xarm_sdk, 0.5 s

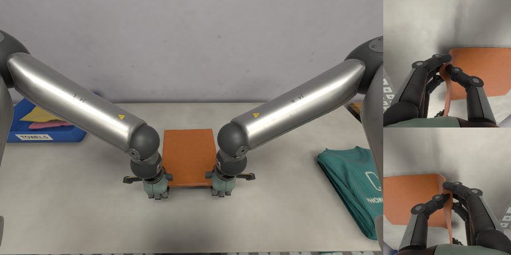R 364 -101 84, 12 -1 -99, -99 -1 -12, 1, tips 0 -4 142, 23 1 143, 0 14 148, -23 3 144. L 355 112 84, 11 0 -99, 99 1 12, 0, tips 0 5 142, 23 0 144, 0 -13 148, -23 -1 144. Base. Head 0 48. Camera 134 0 666, 67 0 -74, 0 -100 0
right.set_servo_cartesian([364.0, -101.5, 84.1, -173.1, -0.4, -89.5])
right.set_gripper_position(4)
right.move_thumb(0.0, -4.2, 142.4)
right.move_index(23.0, 0.6, 143.3)
right.move_middle(0.0, 14.1, 148.1)
right.move_ring(-23.0, 2.6, 144.3)
left.set_servo_cartesian([355.1, 112.5, 84.3, 173.4, -0.1, 90.7])
left.set_gripper_position(0)
left.move_thumb(0.0, 4.7, 142.4)
left.move_index(23.0, -0.5, 143.6)
left.move_middle(0.0, -12.6, 147.8)
left.move_ring(-23.0, -1.2, 143.9)
base.move(0.0, 0.0, 0.0)
head.move(-0.1, 48.0)

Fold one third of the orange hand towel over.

right.set_servo_cartesian([416.5, -99.8, 95.6, -181.4, -0.4, -88.8])
right.set_gripper_position(0)
right.move_thumb(0.0, 3.9, 138.0)
right.move_index(23.0, -0.4, 143.4)
right.move_middle(0.0, 0.2, 143.2)
right.move_ring(-23.0, 0.5, 143.3)
left.set_servo_cartesian([406.5, 114.1, 95.0, 181.6, -0.1, 91.2])
left.move_thumb(0.0, -4.3, 137.8)
left.move_index(23.0, -0.9, 143.1)
left.move_middle(0.0, -0.3, 143.3)
left.move_ring(-23.0, -0.1, 143.2)
base.move(0.0, -0.1, 0.0)
